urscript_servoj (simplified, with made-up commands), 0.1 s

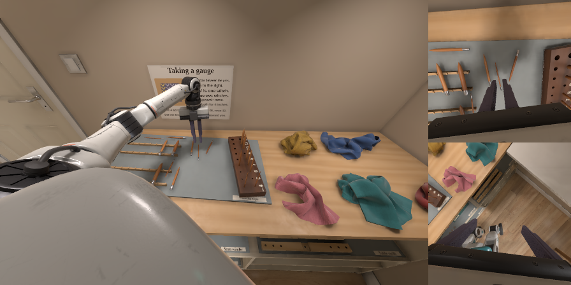R joints 6 114 34 134 -50 92 -109, 274 -280 331, 15 3 -99, -29 -95 -8, 128. L joints 54 56 -38 64 -108 105 43, 481 485 83, -9 -15 -98, 70 -71 4, 18. Torso joints 387. Base. Head 42 41. Camera 132 57 544, 56 51 -66, 67 -74 0
right: servoj([0.1103, 1.9938, 0.5917, 2.3438, -0.8707, 1.5984, -1.9042])
right: rq_move(0)
left: servoj([0.9505, 0.9781, -0.6697, 1.1224, -1.8828, 1.8343, 0.7589])
left: rq_move(220)
set_torso([0.387])
set_base([0.000, 0.000, 0.0000])
set_head([0.7397, 0.7193])

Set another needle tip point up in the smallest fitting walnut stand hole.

left: servoj([0.9507, 0.9540, -0.6923, 1.0887, -1.9126, 1.8271, 0.7903])
set_base([0.000, 0.000, 0.0001])
set_head([0.7377, 0.7196])
